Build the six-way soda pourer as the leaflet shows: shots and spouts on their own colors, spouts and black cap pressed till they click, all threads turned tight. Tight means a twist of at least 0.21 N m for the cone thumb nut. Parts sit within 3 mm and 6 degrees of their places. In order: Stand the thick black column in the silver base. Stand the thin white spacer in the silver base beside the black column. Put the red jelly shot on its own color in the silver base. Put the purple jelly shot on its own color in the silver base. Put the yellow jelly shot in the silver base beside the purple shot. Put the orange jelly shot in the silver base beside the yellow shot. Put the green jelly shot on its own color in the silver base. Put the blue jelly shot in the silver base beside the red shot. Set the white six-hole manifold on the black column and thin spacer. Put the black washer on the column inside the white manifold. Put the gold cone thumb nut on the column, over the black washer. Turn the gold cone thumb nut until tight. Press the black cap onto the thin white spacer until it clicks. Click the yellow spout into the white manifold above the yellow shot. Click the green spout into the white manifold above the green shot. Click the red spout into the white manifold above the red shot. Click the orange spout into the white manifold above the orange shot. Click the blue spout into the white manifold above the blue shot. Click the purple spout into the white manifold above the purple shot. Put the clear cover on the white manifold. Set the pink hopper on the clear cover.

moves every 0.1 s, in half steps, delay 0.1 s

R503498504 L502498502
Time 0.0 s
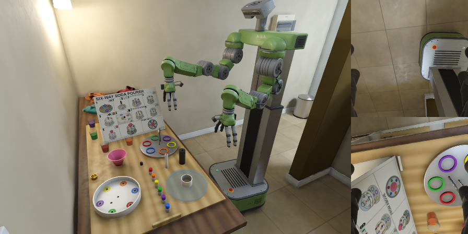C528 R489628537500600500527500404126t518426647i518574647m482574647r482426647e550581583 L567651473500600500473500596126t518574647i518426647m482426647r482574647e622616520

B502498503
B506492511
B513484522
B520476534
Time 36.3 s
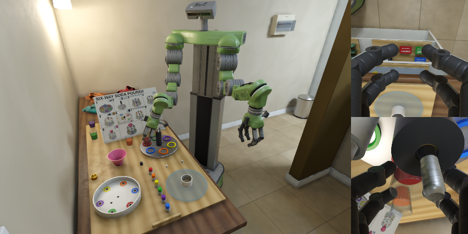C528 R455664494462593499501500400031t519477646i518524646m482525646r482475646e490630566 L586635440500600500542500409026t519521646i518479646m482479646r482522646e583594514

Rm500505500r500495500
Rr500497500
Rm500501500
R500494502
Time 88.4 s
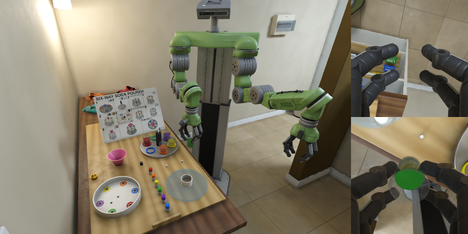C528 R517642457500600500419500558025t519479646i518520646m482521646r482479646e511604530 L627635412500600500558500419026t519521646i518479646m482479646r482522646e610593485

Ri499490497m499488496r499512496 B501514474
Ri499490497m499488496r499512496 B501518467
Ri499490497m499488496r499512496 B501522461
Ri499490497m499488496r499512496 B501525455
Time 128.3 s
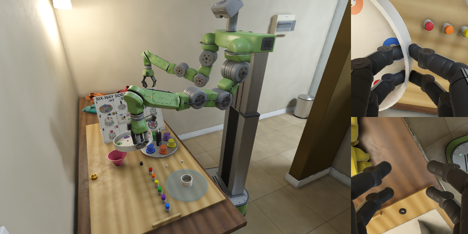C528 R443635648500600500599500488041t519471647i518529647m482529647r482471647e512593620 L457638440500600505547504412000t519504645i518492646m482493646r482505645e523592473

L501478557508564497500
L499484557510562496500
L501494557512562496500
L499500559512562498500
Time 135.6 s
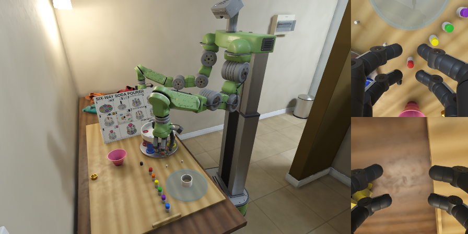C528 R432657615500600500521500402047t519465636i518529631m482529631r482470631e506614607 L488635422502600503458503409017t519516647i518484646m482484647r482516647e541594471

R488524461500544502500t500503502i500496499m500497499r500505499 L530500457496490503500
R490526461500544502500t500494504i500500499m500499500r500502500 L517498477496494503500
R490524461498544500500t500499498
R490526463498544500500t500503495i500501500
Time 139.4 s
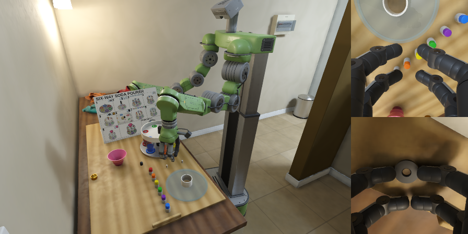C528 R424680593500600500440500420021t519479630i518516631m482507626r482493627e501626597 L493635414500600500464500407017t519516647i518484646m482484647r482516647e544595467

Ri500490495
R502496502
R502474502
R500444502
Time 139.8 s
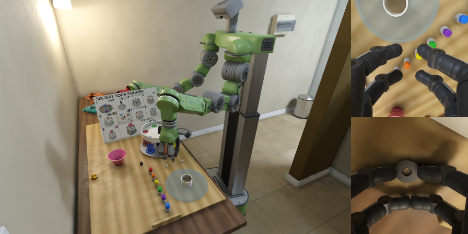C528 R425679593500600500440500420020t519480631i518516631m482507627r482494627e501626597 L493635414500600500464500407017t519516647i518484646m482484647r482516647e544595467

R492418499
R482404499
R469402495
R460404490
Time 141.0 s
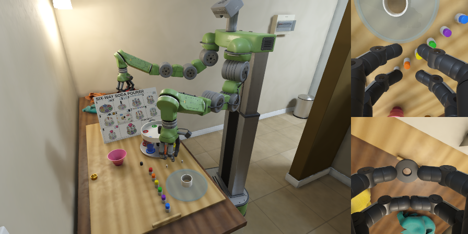C528 R410619576500600501440500420020t519480631i518516631m482507627r482494627e482581588 L493635414500600500464500407017t519516647i518484646m482484647r482516647e544595467

R522416446
R529430441
R539454429
R548480418
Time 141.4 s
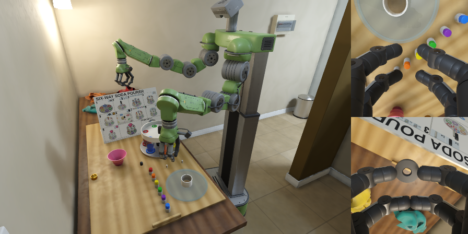C528 R414604565500600501440500420020t519480631i518516631m482507627r482494627e484570583 L493635414500600500464500407017t519516647i518484646m482484647r482516647e544595467

R555500414
R560512416e538502462 Le496502499
R560526420
R559536424
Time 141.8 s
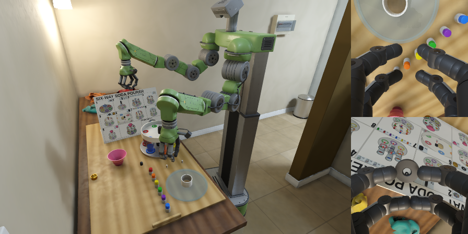C528 R425605545499600501440500420020t519480631i518516631m482507627r482494627e492569574 L493635414500600500464500407017t519516647i518484646m482484647r482516647e544595467

R559544428
R560544430
R562544429e530538469
R562544429e532532471
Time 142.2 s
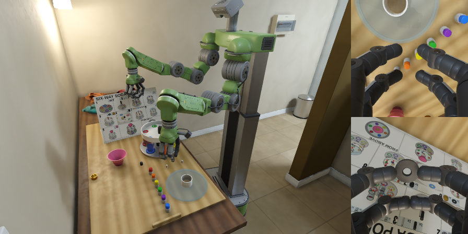C528 R440616527500600501440500420020t519480631i518516631m482507627r482494627e501580565 L493635414500600500464500407017t519516647i518484646m482484647r482516647e544595467

R564542431e532530471
R564542431e532528473
R564542433e530528473
R564544433
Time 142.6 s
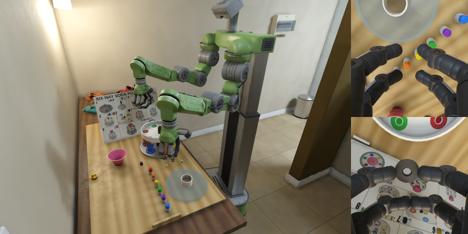C528 R451624513500600501440500420020t519480631i518516631m482507627r482494627e507585560 L493635414500600500464500407017t519516647i518484646m482484647r482516647e544595467

R564544433e528528471
R564546433
R556552445
R544562459
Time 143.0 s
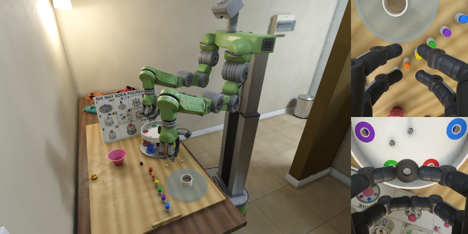C528 R465635498500600501440501420020t519480631i518516631m482507627r482494627e514591553 L493635414500600500464500407017t519516647i518484646m482484647r482516647e544595467

R527560478
R511548492
R502528502
hold
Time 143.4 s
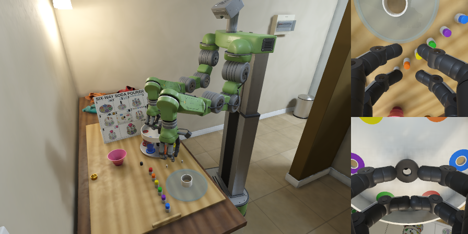C528 R469647493500600501440501420020t519480631i518516631m482507627r482494627e517601551 L493635414500600500464500407017t519516647i518484646m482484647r482516647e544595467

R503498504
hold
hold
hold
R501498504
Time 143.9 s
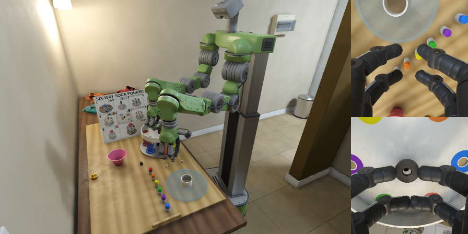C528 R469647493500600501440500420020t519480631i518516631m482507627r482494627e518601551 L493635414500600500464500407017t519516647i518484646m482484647r482516647e544595467

hold
R501498504
hold
hold
R503498504502500500500
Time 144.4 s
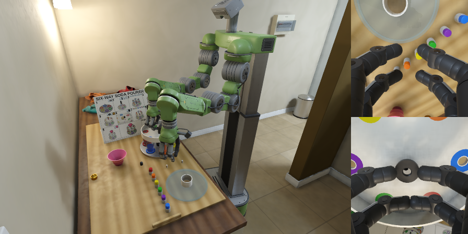C528 R469647493500600501440500420020t519480631i518516631m482507627r482494627e517601551 L493635414500600500464500407017t519516647i518484646m482484647r482516647e544595467

R503500506506500501500
R503506504
R503510504
R503512504
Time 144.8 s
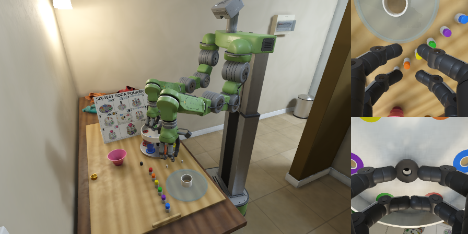C528 R469648493500600503440502420020t519480631i518516631m482507627r482494627e517601550 L493635414500600500464500407017t519516647i518484646m482484647r482516647e544595467

R503512504
hold
hold
hold
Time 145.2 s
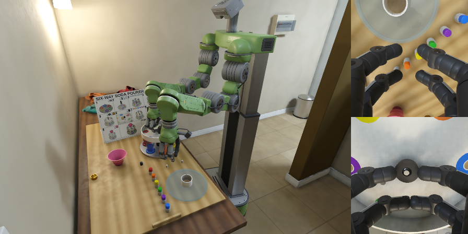C528 R469650493500600503440502420020t519480631i518516631m482507627r482494627e518602550 L493635414500600500464500407017t519516647i518484646m482484647r482516647e544595467

R500504502
R501510504
R503514504
R503514504
hold
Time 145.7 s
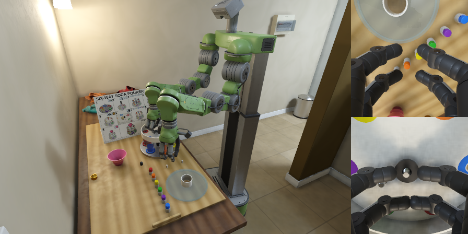C528 R469653493500600503440503420020t519480632i518516631m482507627r482494627e518604551 L493635414500600500464500407017t519516647i518484646m482484647r482516647e544595467

hold
hold
Rt500505497i501493497r500501500
Rt500502499i500497499m500499500
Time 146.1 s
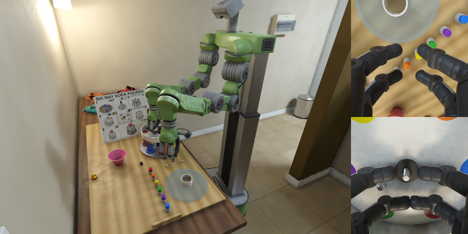C528 R469653493500600503440502420020t519480631i518516631m482507627r482494627e518604551 L493635414500600500464500407017t519516647i518484646m482484647r482516647e544595467

Rt500499500i500501500m500501500r500499500
Rt500498500
Rt500497500i500503500m500502500r500498500
Rt500496500i500506500m500510501r500489501
Rt500494500i500509500m500515502r500484502
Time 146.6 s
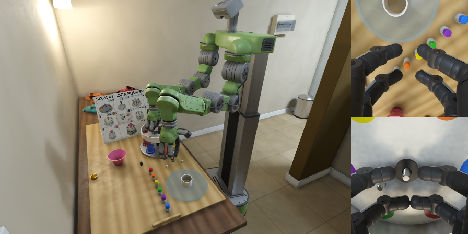C528 R469653493500600503440502420024t519477631i518518631m482509627r482492628e518604551 L493635414500600500464500407017t519516647i518484646m482484647r482516647e544595467

Rt500497499i500506499m500514502r500486502
Rt500500499m500509502r500491502
hold
hold
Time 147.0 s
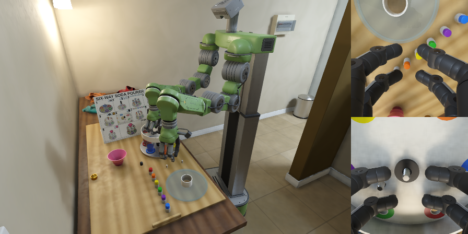C528 R469653493500600503440502420034t519474630i518525630m482524630r482476630e518604551 L493635414500600500464500407017t519516647i518484646m482484647r482516647e544595467

hold
R502494502
R502470502
R501440504
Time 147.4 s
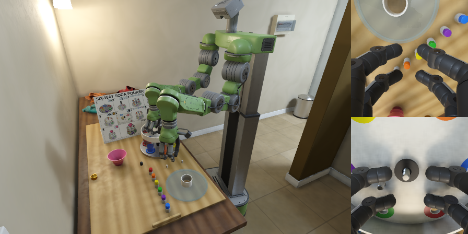C528 R469652493500600503440503420034t519475630i518525630m482524630r482475630e518604550 L493635414500600500464500407017t519516647i518484646m482484647r482516647e544595467

R497416507
R488406512
R466416526
R442436542
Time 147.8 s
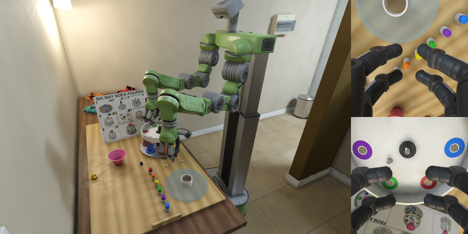C528 R467635495499600503440502420034t519475630i518525630m482524630r482475630e516594550 L493635414500600500464500407017t519516647i518484646m482484647r482516647e544595467

R426450554e456442515 Le498502498
R419456561
R419458565
R423460567
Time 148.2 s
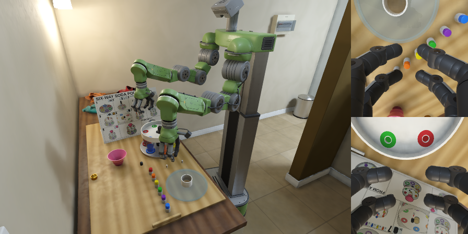C528 R450624506500600503440503420034t519475630i518525630m482524630r482475630e508582554 L493635414500600500464500407017t519516647i518484646m482484647r482516647e544595467

R426456570
R429456574
R431456576e452472528
R436458579e452478530
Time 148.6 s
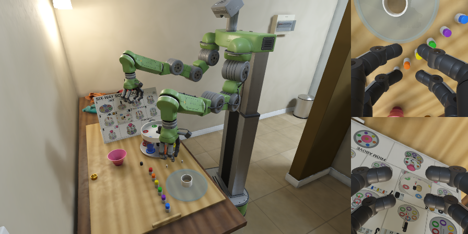C528 R434615521500600503440503420034t519475630i518525630m482524630r482475630e498573560 L493635414500600500464500407017t519516647i518484646m482484647r482516647e544595467

R438458583498500500500e457466535 Le495502497
R443458586
R450464593
R456470596e468480543 Le496502499
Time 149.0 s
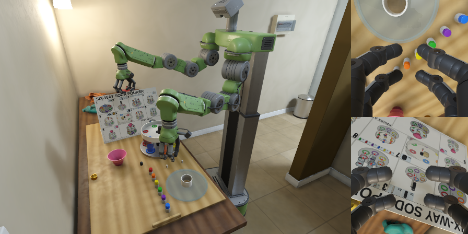C528 R420607539500600502440502420034t519475630i518525630m482524630r482475630e489566567 L493635414500600500464500407017t519516647i518484646m482484647r482516647e544596467

R463480601e473492549
R468494606e480498554 Le495502497
R479508609e488508554
R487518609
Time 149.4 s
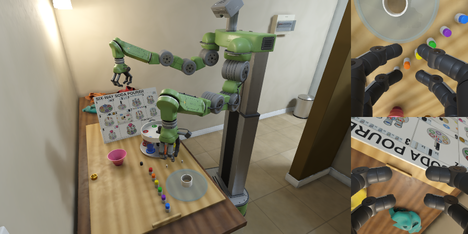C528 R411604560500600502440502420034t519475630i518525630m482524630r482475630e483563578 L493635414500600500464500407017t519516647i518484646m482484647r482516647e544596467

R497526610498500500500 Le498492498
R505530609e505540556
R515534605
R521536604
